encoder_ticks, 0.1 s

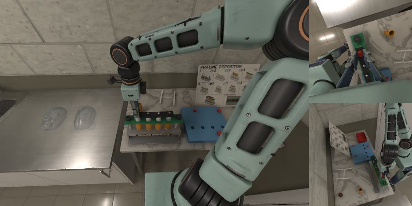R joints 45 30 98 118 -32 69 -23, 332 205 227, 1 1 -100, 100 0 1, 20. Torso joints 411. Base. Camera -2 131 647, 68 -2 -73, -3 -100 0
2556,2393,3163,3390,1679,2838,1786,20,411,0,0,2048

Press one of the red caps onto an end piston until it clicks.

2563,2392,3171,3389,1683,2845,1784,11,410,0,0,2048
